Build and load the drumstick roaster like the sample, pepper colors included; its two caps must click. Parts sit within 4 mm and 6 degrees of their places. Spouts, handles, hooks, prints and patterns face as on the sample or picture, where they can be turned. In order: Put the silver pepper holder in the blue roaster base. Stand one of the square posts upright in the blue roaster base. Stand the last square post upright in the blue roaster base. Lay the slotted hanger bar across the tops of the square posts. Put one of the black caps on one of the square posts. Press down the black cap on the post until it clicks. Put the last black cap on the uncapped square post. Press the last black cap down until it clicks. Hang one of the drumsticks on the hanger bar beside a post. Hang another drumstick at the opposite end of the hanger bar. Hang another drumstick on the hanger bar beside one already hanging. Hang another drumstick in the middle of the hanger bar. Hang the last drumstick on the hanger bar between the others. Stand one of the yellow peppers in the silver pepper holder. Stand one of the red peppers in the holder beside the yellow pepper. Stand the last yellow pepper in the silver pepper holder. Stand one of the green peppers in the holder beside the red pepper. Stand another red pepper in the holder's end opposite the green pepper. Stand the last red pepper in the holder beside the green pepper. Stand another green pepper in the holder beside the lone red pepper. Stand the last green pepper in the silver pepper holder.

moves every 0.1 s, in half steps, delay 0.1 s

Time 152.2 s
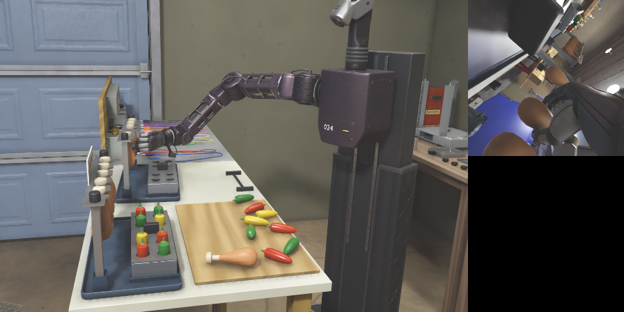C515 R413597632400505495505499400034t512514604i520562605m505558605r492536547l482535543e503548669

Rt500505500i500497500m500498500
Rt501500500i500499500m500499500
Rt500498500i500502500m500502500
Rt500496500i500504500m500504500
Rt500495500i500506500m500511500r500500501l500500501
Rm500509500r500497503l501498504
Rt501500500i500502500r500499504l500499503
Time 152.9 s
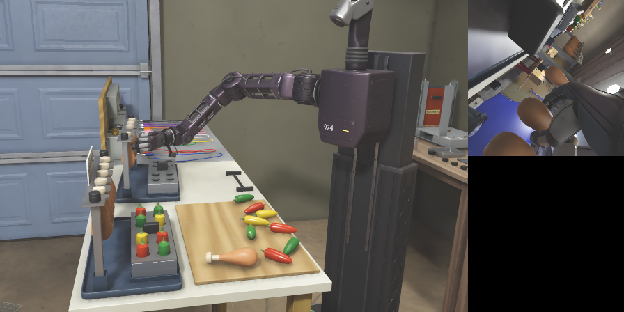C515 R413597632400505495505499400047t512509604i520568605m505567606r492535548l482535544e503548669

Rr500498504l500498504
R512498500r500500505l500499503
R529498500l501499503
R549494501t500498500i500502500m500502500e536500540
R565488499r500500502
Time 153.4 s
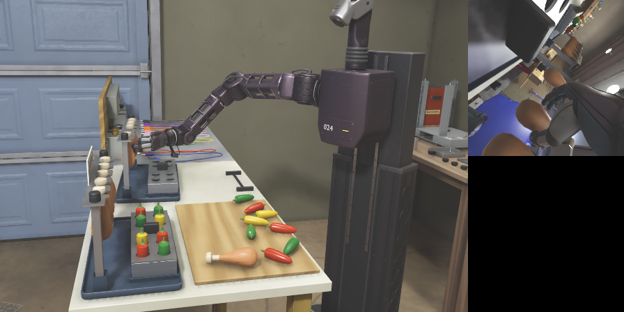C515 R419597632400505496504499400048t512509604i520569605m505570605r492534554l482533549e507548673

R569462497i500502500l500500501
R561424490
R552390486
R547374481
R547368479
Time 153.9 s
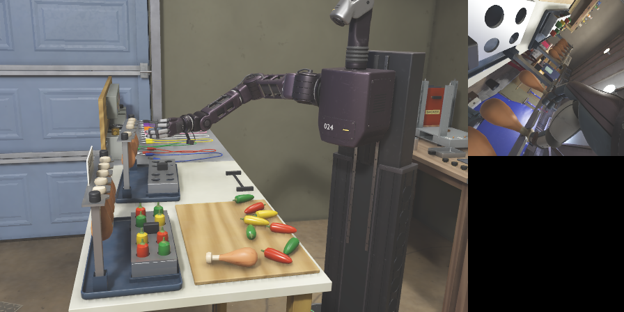C515 R432578630400505496504500400050t512508604i520570605m505571605r492534556l482533550e527550687

R545368479
R545374479
R543382479e522518506
R535400481e505466507
R525428481e502442510
